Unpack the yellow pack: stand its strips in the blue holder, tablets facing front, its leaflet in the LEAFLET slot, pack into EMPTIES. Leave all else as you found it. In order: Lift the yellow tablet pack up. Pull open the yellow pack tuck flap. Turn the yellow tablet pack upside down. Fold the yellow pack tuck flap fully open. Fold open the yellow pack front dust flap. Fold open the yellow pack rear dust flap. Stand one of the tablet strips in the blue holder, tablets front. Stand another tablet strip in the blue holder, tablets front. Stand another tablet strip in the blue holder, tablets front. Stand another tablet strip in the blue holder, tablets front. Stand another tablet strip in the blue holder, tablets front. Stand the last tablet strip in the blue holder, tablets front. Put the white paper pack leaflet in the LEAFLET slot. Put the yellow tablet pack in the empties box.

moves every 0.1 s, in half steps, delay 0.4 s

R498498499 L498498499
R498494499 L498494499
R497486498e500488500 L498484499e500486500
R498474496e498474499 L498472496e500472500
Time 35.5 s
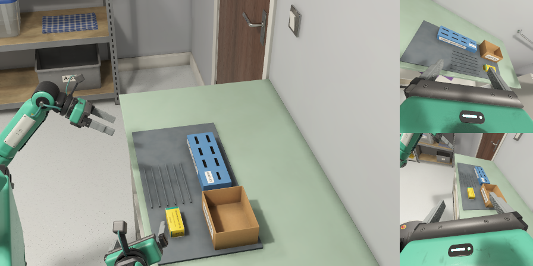C538 R471742466502540592591461515110e490754332 L440754585589546496512467406110e332798576

R498460496e500462500 L498460496e500462500
R498450499e502456501 L497450498e501454506
R498448499e502454504 L498446499e502450507
R498450499e502456501 L498450499e504452505
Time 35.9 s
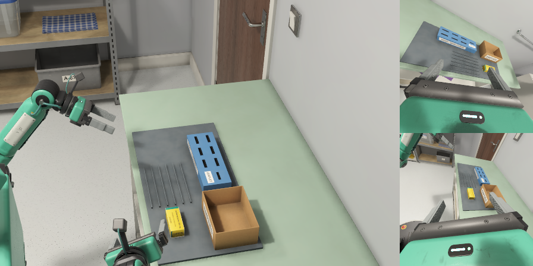C538 R471740466502540592591462515110e490753332 L440752585589546496512467406110e332797576

R500454497e500458500 L500454497e500456503
R500456497e500460500 L500456497e499456502
R498458496e500460500 L500456497e500458500
R497458498e500458500 L498456499e500458500
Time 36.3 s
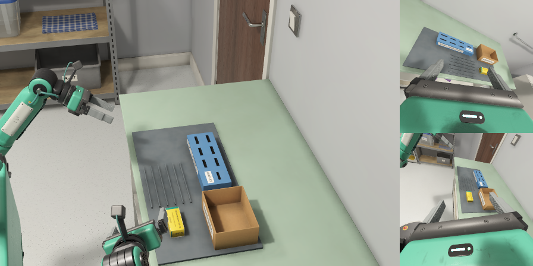C538 R471731466502540592591462515110e490744332 L440743585589546496512467406110e333788577

R498458499e500458500 L497458498e500458500
R498458499e500460500 L497458498e498460499
R498456499e500458500 L498456499e500456500
R498456496e500458500 L500454497e500456500
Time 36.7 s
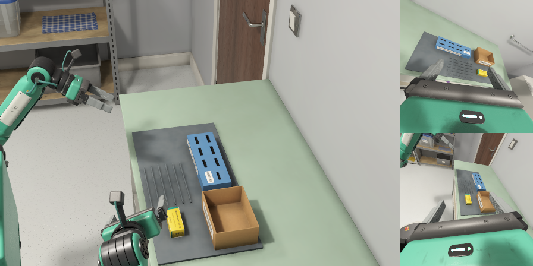C538 R471720466502540592591462515110e490734332 L440732584589546496512467406110e333778577

R498454496e498458499 L498454496e500454500
R498460496e498460499 L497460498e498458496
R498470499e497466498 L498470499e498468493
R498484499e498482499 L498484499e499482494
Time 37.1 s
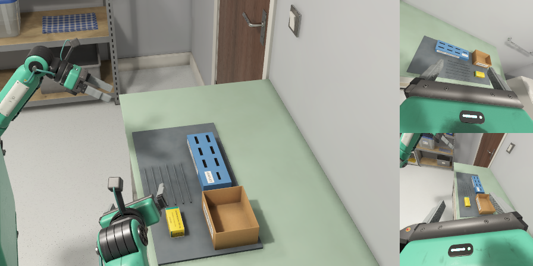C538 R471711466502540592591462515110e490725332 L440723585589546496512467406110e333769577

Re500494497
hold
hold
R497498498
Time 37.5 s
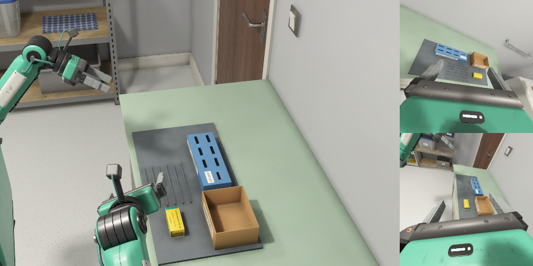C538 R471704466502540592591461515110e490717332 L440716585589546496512467406110e332761576

hold
B500502500
B501509499
B502518498
L498500503 B503527497
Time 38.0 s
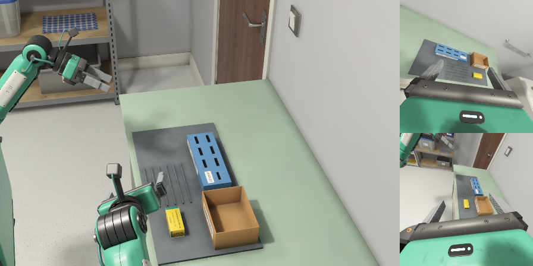C538 R471704466502540592591462515110e490716332 L440716585589546496512467406110e332760575

B503535496
B504543495
B505550494
B506556493
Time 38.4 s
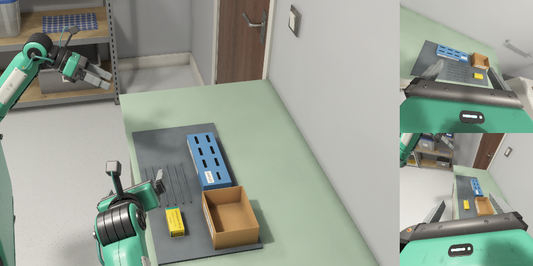C538 R471704470502540592591462515110e489716335 L440716588588546495512468406110e332760579

B506561493
B506565493
B506568492
B507570492
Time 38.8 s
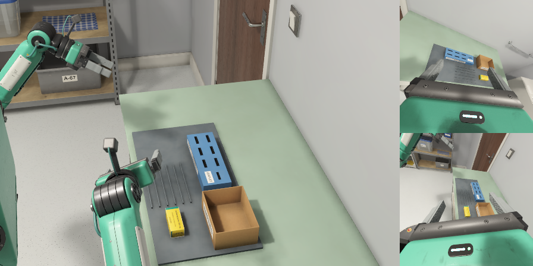C538 R468704485503540592591462513110e484716351 L438716604588546494511467406110e330760597

B507570492
B507570492
B507569492
B506566492
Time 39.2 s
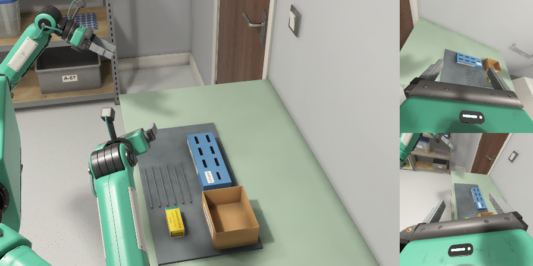C538 R463704510505540591592462511110e476716375 L437716630588546492509467406110e329760625

B506561493
B505556493
B505550494
B504543495
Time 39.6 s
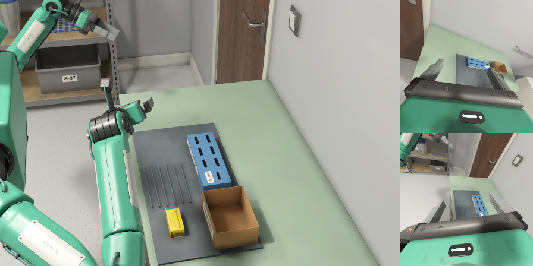C538 R459704541508540591592462509110e469716402 L435716661588546490506467406110e328760656

B504536496
B503527497
B502518498
B501509499
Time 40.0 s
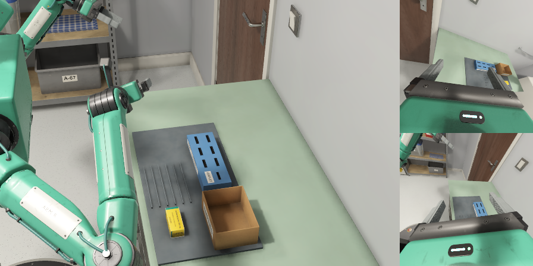C538 R456704563510540591592462507110e463716424 L435716683588546488504467406110e327760681

hold
hold
hold
hold
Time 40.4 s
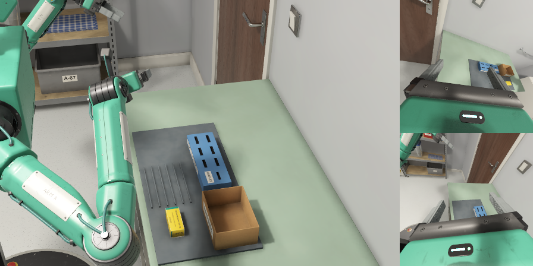C538 R455704573510540591592462507110e461716435 L435716693588546487504467406110e327760694

L498500499500500500462
L504502488501504498500
L513506475503508500500
L528516456506516499500
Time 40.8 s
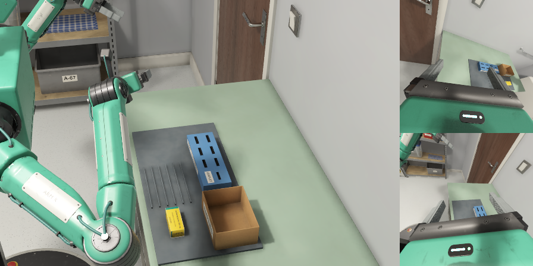C538 R455704572510540591592462506110e461716436 L435716692588546487504467406110e327760694

L542526436507524498500
L555538416507526498500
L561544401507528498500
L565548389507528498500
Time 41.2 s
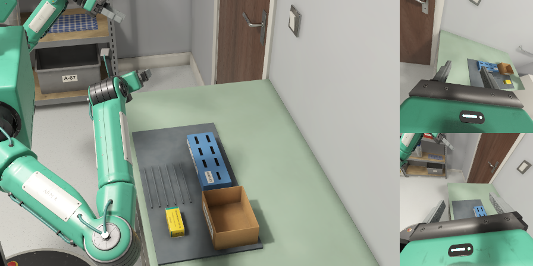C538 R455704572510540591592462506110e461716436 L437717691587546485501468405072e328760694

L566550387507528498500
L561550386508528496500
L557552386508528496500e573492519
L548552384507528498500e582512503
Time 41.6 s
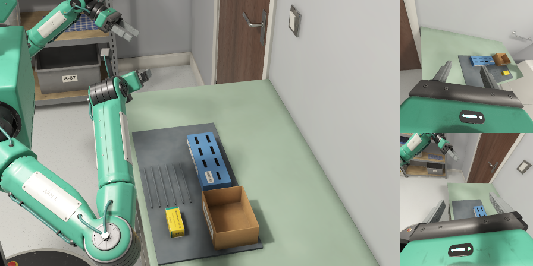C538 R455704572510540591592462506110e461716436 L450726671583546469480473406072e332759697

L539550382507528498500e587532487
L530550378507528498500
L524552376507528498500
L523552378507530498500
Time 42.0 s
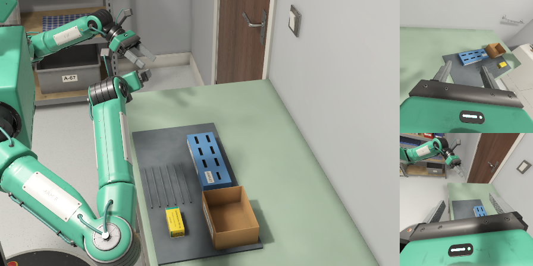C538 R455704572510540591592462506110e461716436 L463737646577546455461479411072e343755702

L523552378508530496500
L523552378508528496500
L521552377508528499500
L522552379508528499500
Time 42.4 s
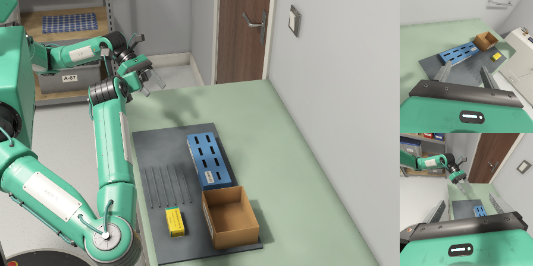C538 R455704572510540591592462506110e461716436 L470748620567548443442484420072e361764697

L522552379507528498500
L522552379507528498500
L522552379507528498500
L523552381507528498500
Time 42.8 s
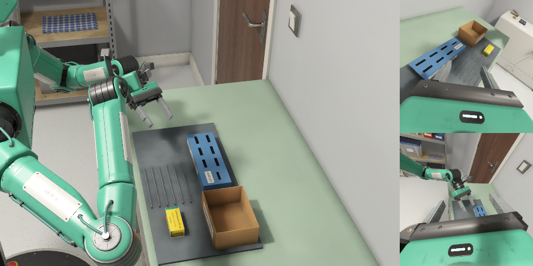C538 R455704572510540591592462506110e461716436 L475760594554550433426490433072e378774685

L522552382507528498500
L521552387507528498500
L518550394507528498500
L515544412507522498500
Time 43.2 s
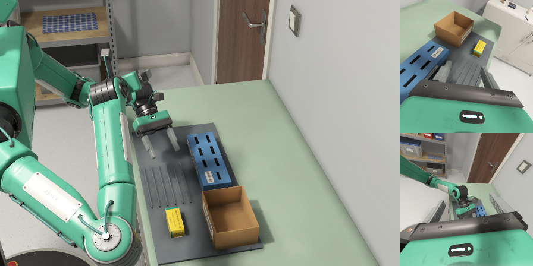C538 R455704572510540591592462506110e461716436 L480771568541553425414495450072e393780670

L511538434506516499500e534500443
L508528459503510500500
L504518478
L500508493
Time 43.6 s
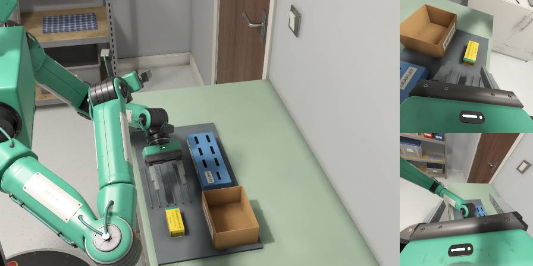C538 R455704572510540591592462506110e461716436 L484782544525556421405498468072e407781654

hold
L497500500
hold
hold
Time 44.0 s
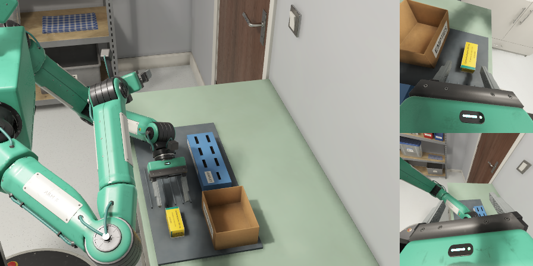C538 R455704572510540591592462506110e461716436 L486788536521557421403499474072e412781645

hold
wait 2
L496496502
hold
L498496503
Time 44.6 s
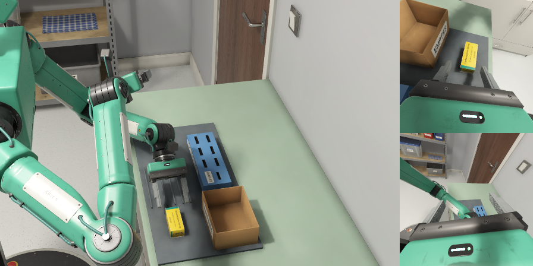C538 R455704572510540591592462506110e461716436 L486788536521557421403499474072e412781645

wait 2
L496502495500502500500
L496506485500504500500
L500512470500506497500
L504518458500508497500
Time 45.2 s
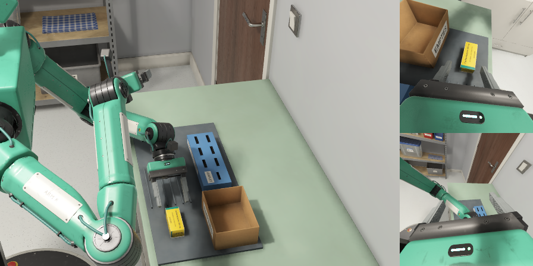C538 R455704572510540591592462506110e461716436 L486788536521557421403499474072e412781645

L506522452
L507522453500502500500
L505516466
L501508481
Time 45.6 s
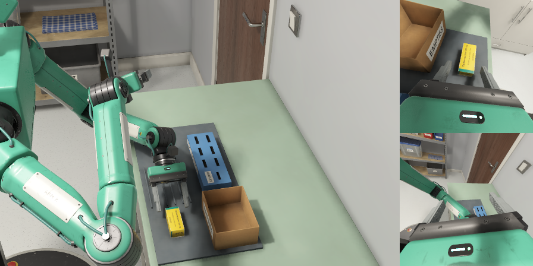C538 R455704572510540591592462506110e461716436 L486790531519557420403500477072e413781643

L500502493
hold
hold
L496498502500500500464
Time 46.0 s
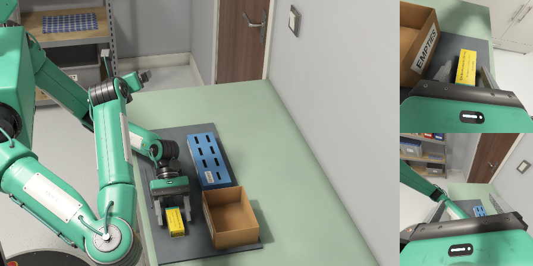C538 R455704572510540591592462506110e461716436 L488794522517557420402500479072e415781635

hold
hold
hold
hold
